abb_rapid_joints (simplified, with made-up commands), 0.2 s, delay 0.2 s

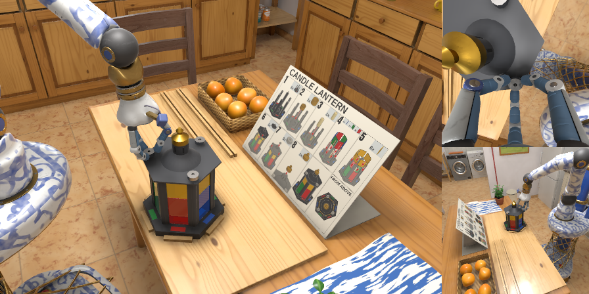R joints -37 26 -94 128 34 50 139, 306 -250 209, 7 -13 -99, -81 58 -13, 22, tips 0 -18 144, 15 11 145, -18 9 146. Torso joints 500. Base. Camera -147 -806 763, 63 48 -61, 62 -78 3
MoveAbsJ [-36.9,26.1,-94.1,128.5,33.9,49.6,138.5], v10, fine, tool0;
g_MoveTo 22.3;
Set_thumb [0.0,-18.4,143.9];
Set_index [15.4,10.6,144.7];
Set_middle [-18.2,9.2,145.7];
Set_torso [499.9];
Set_base [0.0,0.0,0.0];

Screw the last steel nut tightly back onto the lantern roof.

MoveAbsJ [-38.6,20.7,-94.7,127.7,28.5,48.9,127.0], v150, fine, tool0;
g_MoveTo 19.3;
Set_thumb [0.0,-17.3,143.2];
Set_index [14.8,9.9,144.2];
Set_middle [-15.1,8.8,144.6];
Set_base [0.1,0.0,0.0];
